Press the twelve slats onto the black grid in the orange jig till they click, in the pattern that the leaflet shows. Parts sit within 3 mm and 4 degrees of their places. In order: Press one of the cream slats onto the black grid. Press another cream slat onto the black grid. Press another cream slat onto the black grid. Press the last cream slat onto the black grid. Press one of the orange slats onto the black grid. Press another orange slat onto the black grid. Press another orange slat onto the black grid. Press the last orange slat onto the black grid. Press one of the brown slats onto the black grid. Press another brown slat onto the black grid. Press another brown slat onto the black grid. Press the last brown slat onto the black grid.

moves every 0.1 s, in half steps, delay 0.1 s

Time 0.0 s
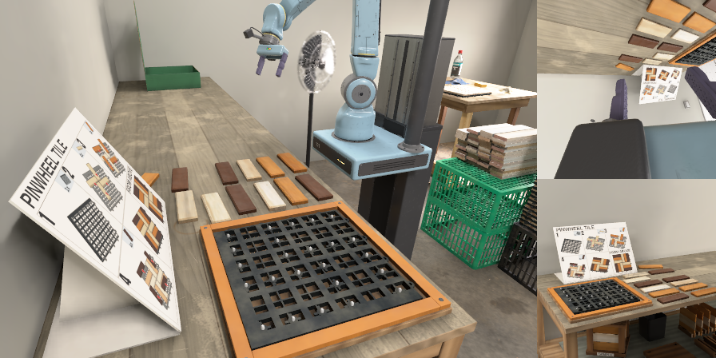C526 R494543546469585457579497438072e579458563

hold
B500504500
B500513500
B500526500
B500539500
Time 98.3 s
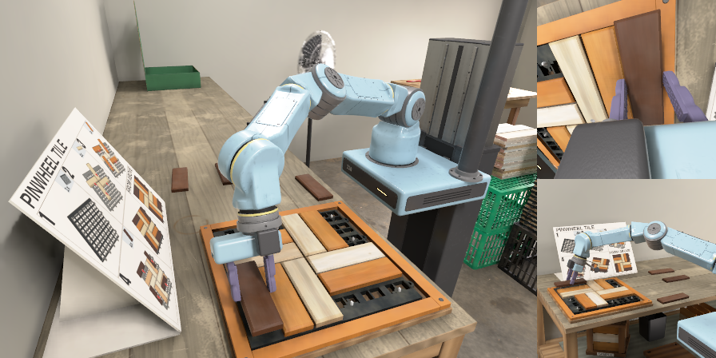C526 R499595350511593465405499468045e529536440

R500508500
R500506500500500500510
R500502500500500500507
hold
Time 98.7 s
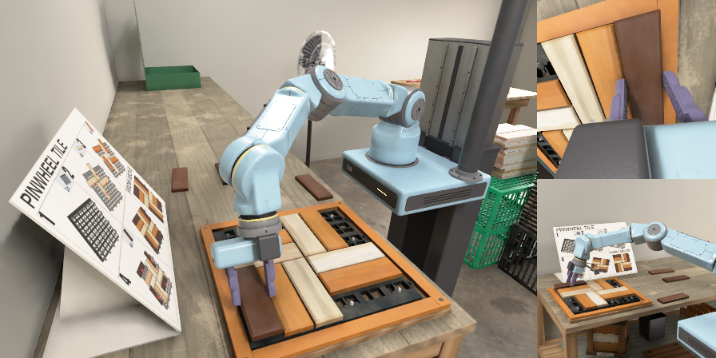C526 R499597350510593465405499468045e529537440

hold
hold
R502492501
R500486500
R492488497
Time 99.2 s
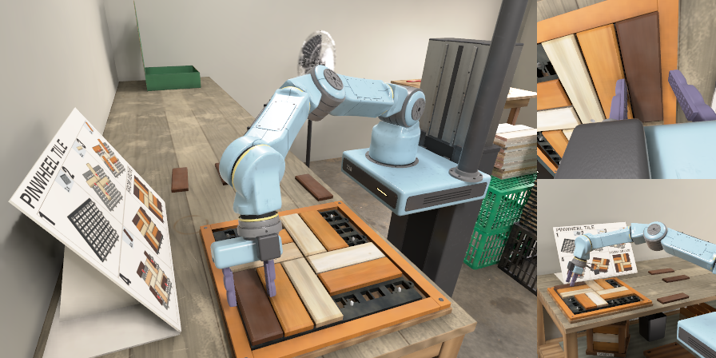C526 R499597350510593465405499468052e529537440

R488498493500500500474
R489506494
R494508495
R497514498
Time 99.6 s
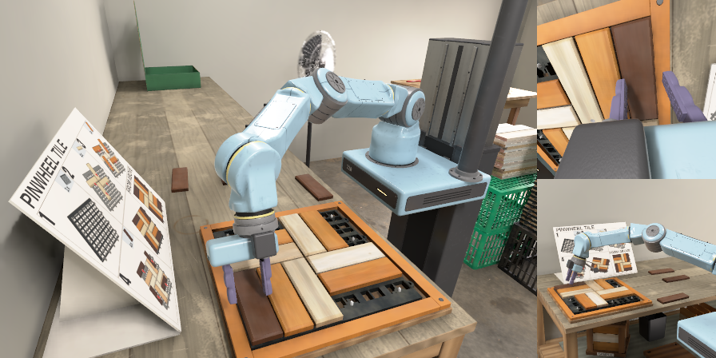C526 R497596349510593465405498468039e530539438

R498522499
R500522500
R499526502
R499528502
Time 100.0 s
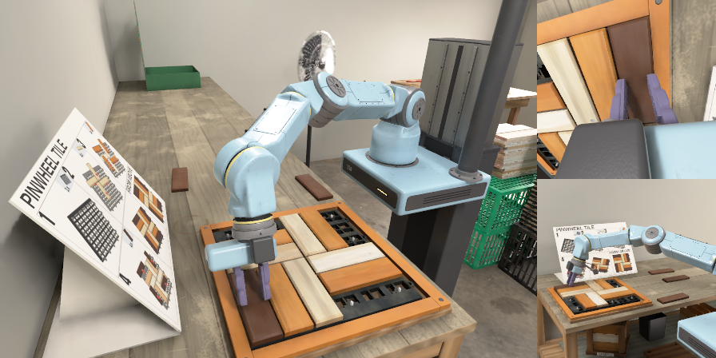C526 R497598349510593464405498468026e530540438

hold
hold
R500500500
R498474506
R489450524e487464528
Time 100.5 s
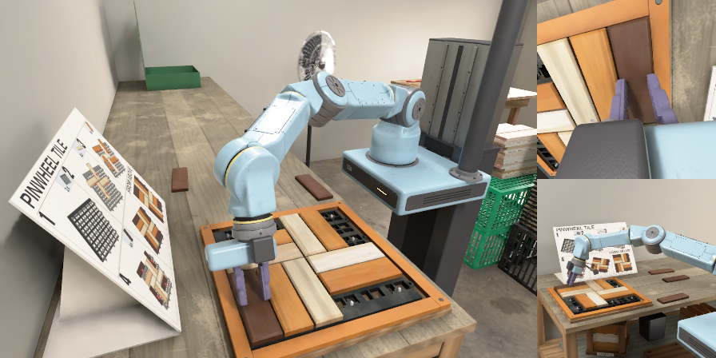C526 R497598349510593464405498468026e530540438

R478440551500500503530
R462454581500502503500
R455468601500504503500
R450478615
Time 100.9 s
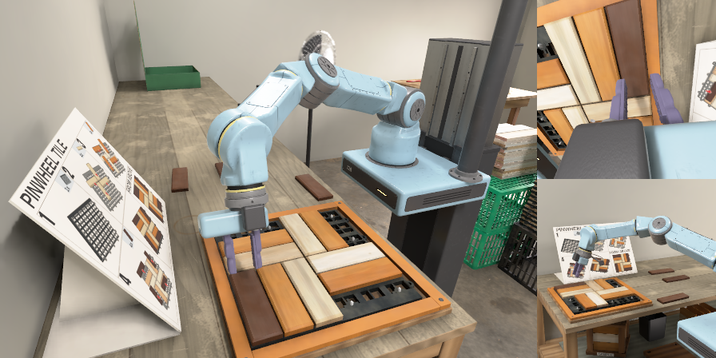C526 R493588356509593465405497469030e525529448

R450486615499502502500
R451492613499502502500e467464602
R451496613500502503500e472474599
R447500615500502503500
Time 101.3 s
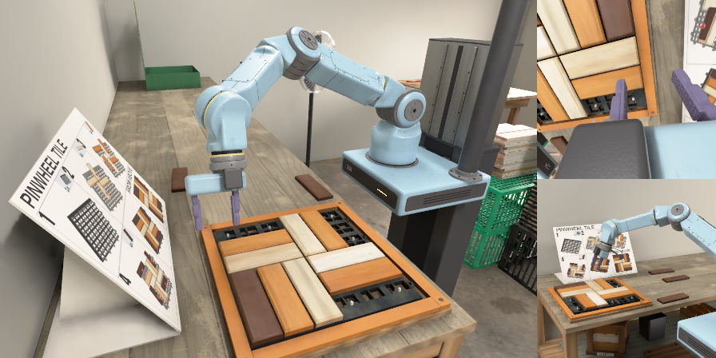C526 R482584384506593464404495471056e517518471

R450502612500502503500
R448504614500502503500
R450506612500502503500
R449508616499504502500
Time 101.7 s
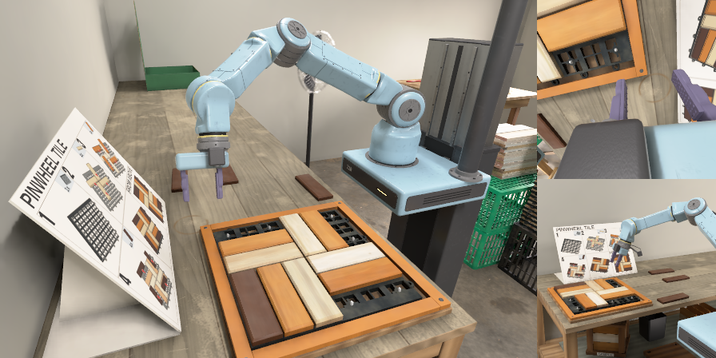C526 R471584408504593464404493473056e513514491

R450508615499504502500
R448512614500502503500e493510580
R450514612500502503500
R450518612500502503500
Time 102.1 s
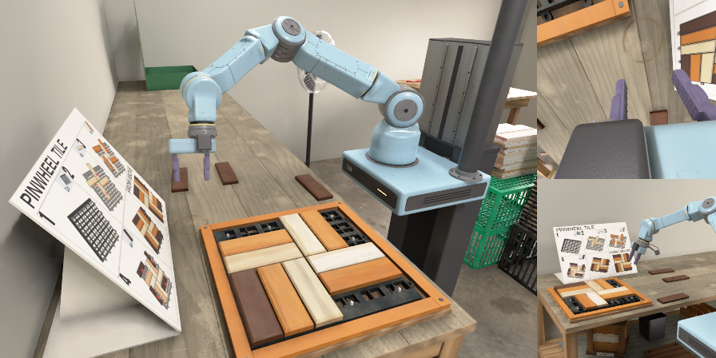C526 R461586434501593464404492475056e512514509

R448520614500502503500
R450526612500502503500
R450528608500504503500
R456532597
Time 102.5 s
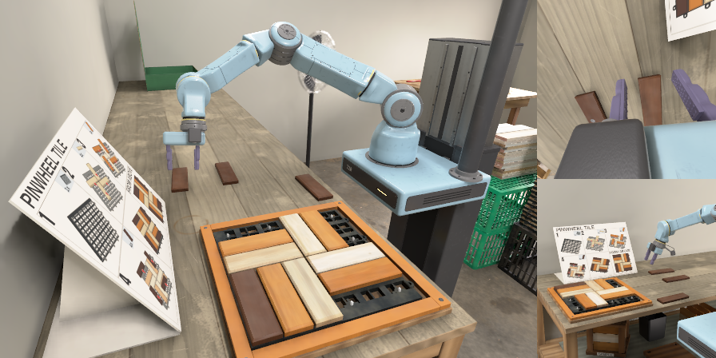C526 R451590455499593464403490476056e512518523

R463532580500502503500
R474534558500502503500
R483532540
R489528519e495526514
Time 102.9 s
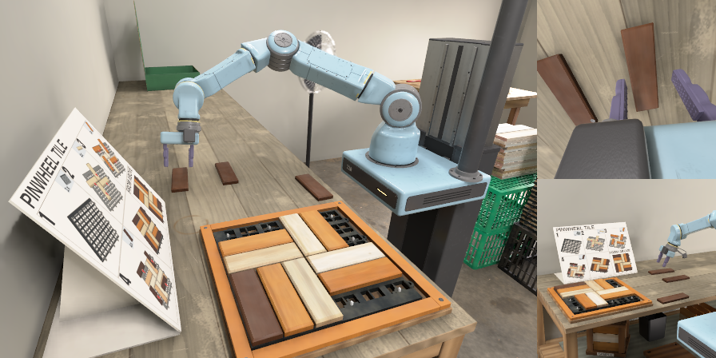C526 R442597476497593464403488478056e511524531

R494520508
R499510502
hold
hold
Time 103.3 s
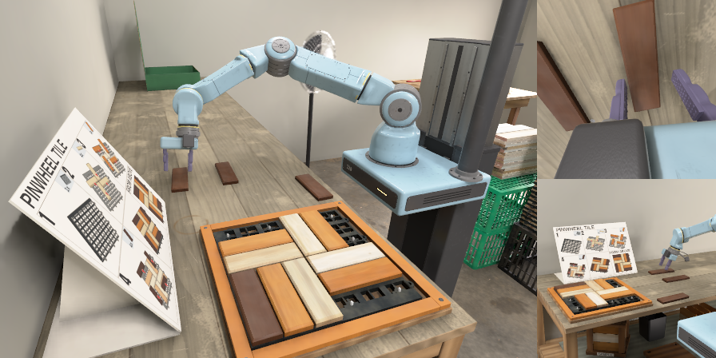C526 R441602479497593464403488478056e510528533

hold
R506506489502500501500
R507512480503500502500
R505520479
